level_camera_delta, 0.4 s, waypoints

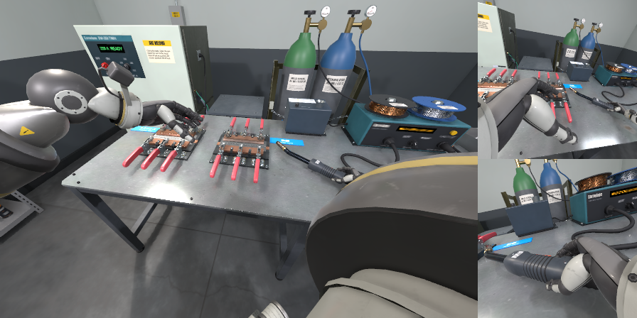R 426 506 493, -57 57 59, 64 -15 76, 34, tips 8 13 104, 17 62 105, 2 59 105, -10 56 102, -23 58 92. L -104 184 330, 77 64 0, 1 0 -100, 76, tips 13 5 104, 18 -84 106, 3 -84 106, -10 -84 102, -23 -83 89. Head -36 40. Camera 541, 0 64 76, 100 0 0

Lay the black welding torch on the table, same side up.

R500507499501500501485t509546479i500479494m501488497r500497499 L500499499500500500499t500500500i500500500r500500500l500499499
